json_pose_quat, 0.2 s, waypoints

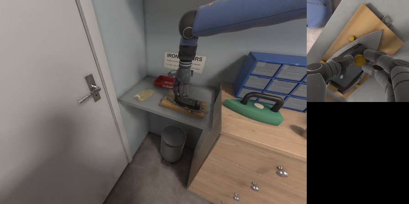R 698 25 926, -1 -1 -100, 89 45 -1, 18, tips 0 -20 175, 15 21 177, -15 20 177. Base. Camera 139 21 1302, 75 23 -62, 28 -96 0
{"arm": {"position": [0.698, 0.025, 0.926], "rotation": [0.001, -0.524, -0.852, 0.004], "gripper": 0.018, "thumb": [0.000, -0.020, 0.175], "index": [0.015, 0.021, 0.177], "middle": [-0.015, 0.020, 0.177]}, "base": [0.000, 0.000, 0.000]}

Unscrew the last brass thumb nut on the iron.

{"arm": {"position": [0.698, 0.026, 0.925], "rotation": [0.001, -0.524, -0.851, 0.003], "gripper": 0.014, "thumb": [0.000, -0.019, 0.177], "index": [0.015, 0.018, 0.178], "middle": [-0.015, 0.018, 0.178]}}
